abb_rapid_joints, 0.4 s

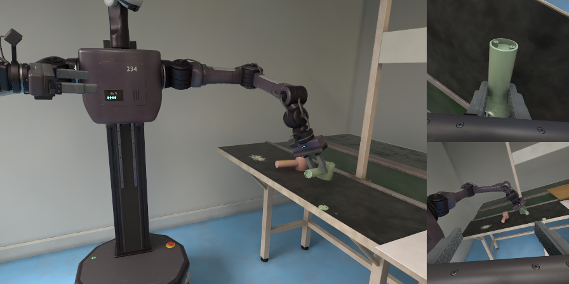R joints 68 57 -52 98 -48 62 -105, 473 -83 374, -24 97 -7, 95 21 -23, 110. L joints 66 89 -77 86 -61 -21 -159, 452 641 62, 26 38 -89, -84 -37 -40, 28. Torso joints 634. Camera 1248 -7 406, -92 29 -25, 30 95 1
T_ROB_R: MoveAbsJ [67.9,57.3,-52.0,97.9,-47.7,62.2,-105.4], vmax, fine, tool0;
T_ROB_R: g_MoveTo 110.0;
T_ROB_L: MoveAbsJ [65.9,89.0,-77.5,86.2,-60.9,-21.2,-159.1], vmax, fine, tool0;
T_ROB_L: g_MoveTo 27.9;
Set_torso [633.6];

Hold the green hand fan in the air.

T_ROB_R: MoveAbsJ [64.8,54.3,-52.4,101.5,-45.0,52.8,-102.9], vmax, fine, tool0;
T_ROB_R: g_MoveTo 70.0;
T_ROB_L: MoveAbsJ [68.4,89.5,-72.7,89.0,-70.6,-6.4,-151.1], vmax, fine, tool0;
T_ROB_L: g_MoveTo 0.4;
